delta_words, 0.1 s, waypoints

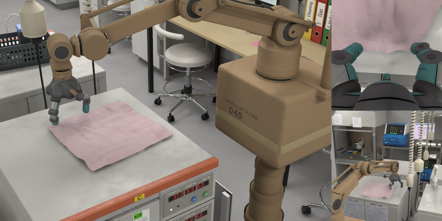R -325 754 1336, -4 100 4, -98 -3 -18, 106, tips 0 -63 119, 55 32 120, -55 32 120. Camera 1957, 0 49 87, 100 0 0

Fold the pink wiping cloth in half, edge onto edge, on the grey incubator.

R left 2 down 1 away 4 tipaway 0t500500500i499500500m501500500
